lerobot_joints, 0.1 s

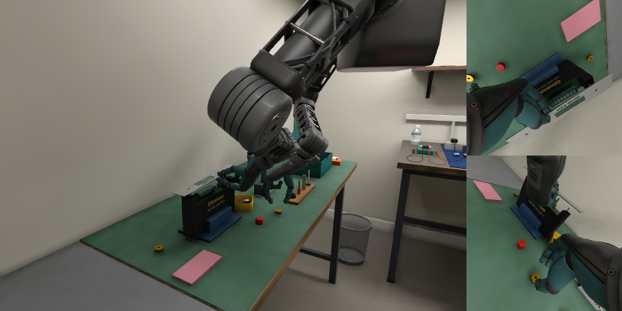R joints 35 38 -111 117 -17 -77 103, 238 -71 54, 0 0 -100, 99 15 0, 34, tips 15 22 124, 24 71 125, 7 71 125, -10 40 66. L joints 42 33 -106 113 -19 -74 -81, 400 42 159, 98 -22 -5, 5 1 100, 0, tips 15 -41 124, 23 -53 126, 6 -53 125, -10 -43 56. Torso joints 623. Base. Camera 125 817 432, 28 -93 -24, -96 -29 -1
{"right_j1.pos": 34.8, "right_j2.pos": 37.6, "right_j3.pos": -111.4, "right_j4.pos": 116.8, "right_j5.pos": -16.8, "right_j6.pos": -77.0, "right_j7.pos": 103.3, "right_grip.pos": 35, "right_thumb_x.pos": 15.0, "right_thumb_y.pos": 22.4, "right_thumb_z.pos": 124.0, "right_index_x.pos": 24.1, "right_index_y.pos": 71.0, "right_index_z.pos": 125.0, "right_middle_x.pos": 6.8, "right_middle_y.pos": 71.2, "right_middle_z.pos": 124.9, "right_ring_x.pos": -9.9, "right_ring_y.pos": 40.4, "right_ring_z.pos": 66.0, "left_j1.pos": 41.5, "left_j2.pos": 33.1, "left_j3.pos": -105.8, "left_j4.pos": 113.4, "left_j5.pos": -19.4, "left_j6.pos": -73.6, "left_j7.pos": -81.0, "left_grip.pos": 0, "left_thumb_x.pos": 15.1, "left_thumb_y.pos": -40.9, "left_thumb_z.pos": 123.8, "left_index_x.pos": 23.0, "left_index_y.pos": -53.4, "left_index_z.pos": 125.9, "left_middle_x.pos": 5.7, "left_middle_y.pos": -53.2, "left_middle_z.pos": 124.9, "left_ring_x.pos": -9.9, "left_ring_y.pos": -43.0, "left_ring_z.pos": 55.9, "t1.pos": 623.3, "forward.pos": 0.0, "left.pos": 0.0, "turn_left.pos": 0.0}

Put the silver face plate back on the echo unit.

{"right_j1.pos": 34.8, "right_j2.pos": 37.6, "right_j3.pos": -111.4, "right_j4.pos": 116.8, "right_j5.pos": -16.8, "right_j6.pos": -77.0, "right_j7.pos": 103.3, "right_grip.pos": 35, "right_thumb_x.pos": 15.5, "right_thumb_y.pos": 21.7, "right_thumb_z.pos": 123.8, "right_index_x.pos": 24.3, "right_index_y.pos": 70.8, "right_index_z.pos": 125.0, "right_middle_x.pos": 6.8, "right_middle_y.pos": 71.1, "right_middle_z.pos": 124.8, "right_ring_x.pos": -10.0, "right_ring_y.pos": 40.4, "right_ring_z.pos": 66.1, "left_j1.pos": 41.4, "left_j2.pos": 33.0, "left_j3.pos": -105.8, "left_j4.pos": 113.1, "left_j5.pos": -19.6, "left_j6.pos": -73.5, "left_j7.pos": -80.8, "left_grip.pos": 0, "left_thumb_x.pos": 18.7, "left_thumb_y.pos": -62.9, "left_thumb_z.pos": 113.8, "left_index_x.pos": 20.4, "left_index_y.pos": -40.3, "left_index_z.pos": 120.5, "left_middle_x.pos": 5.6, "left_middle_y.pos": -44.0, "left_middle_z.pos": 120.5, "left_ring_x.pos": -9.9, "left_ring_y.pos": -43.0, "left_ring_z.pos": 55.8, "t1.pos": 623.4, "forward.pos": 0.0, "left.pos": 0.0, "turn_left.pos": 0.0}
